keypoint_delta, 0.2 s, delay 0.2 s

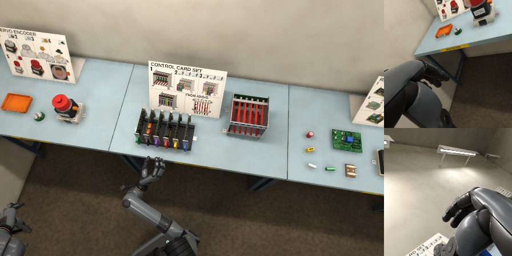R -196 1215 329, 12 -25 96, 85 -48 -23, 40, tips 17 19 123, 26 75 125, 6 75 124, -15 75 121. L -717 1135 54, 0 100 0, 55 0 -83, 96, tips 17 13 122, 29 -106 123, 6 -107 125, -18 -107 121. Base. Camera 1368, 0 93 38, 100 0 0

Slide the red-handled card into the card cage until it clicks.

R530515532495528502520568509t500500500i500500500r500500500 L500500500 B500500500
